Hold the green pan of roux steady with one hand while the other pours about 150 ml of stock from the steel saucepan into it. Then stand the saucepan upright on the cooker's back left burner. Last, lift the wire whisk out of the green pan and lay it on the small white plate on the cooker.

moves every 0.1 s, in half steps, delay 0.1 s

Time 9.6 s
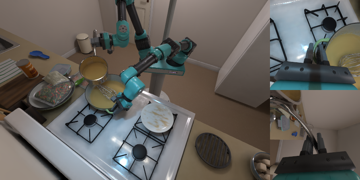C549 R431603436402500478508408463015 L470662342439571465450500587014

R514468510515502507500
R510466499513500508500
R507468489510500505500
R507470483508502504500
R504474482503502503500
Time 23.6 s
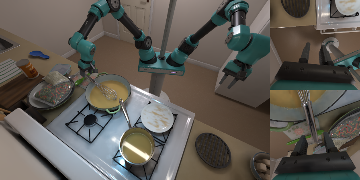C549 R413653412472596493446478419050 L612616354482597482430500571030

R491524499
R494518500
R497510499
hold
hold
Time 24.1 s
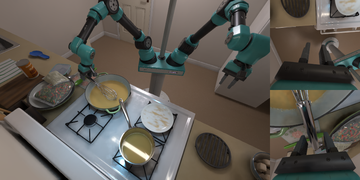C549 R412659412472596493446478419050 L612616354482597482430500571030

R500500500500498500460
R500500500500498500460
R500500500500500500460
R500500500500500500460
hold
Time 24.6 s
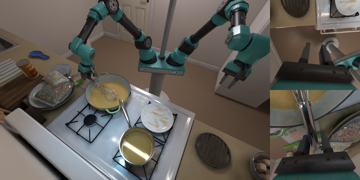C549 R412659412472596492446478419027 L612616354482597482430500571030

hold
hold
hold
hold
hold
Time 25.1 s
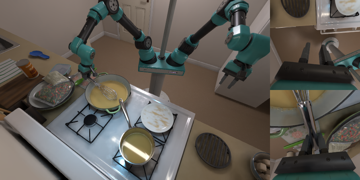C549 R412659412472596492446478418020 L612616354482597482430500571030

R500498500
R500490500499500498500
R502478499497500497500
R502460499494500494500
R502442499492500490500
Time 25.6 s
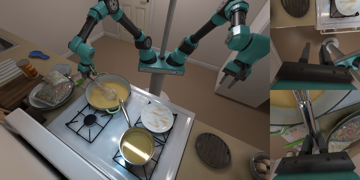C549 R412657412473596492446478419020 L612616354482597482430500571030

R502430499492500488500
R506430498492500488500
R520442491492500490500
R534460484495500493500
R533480484
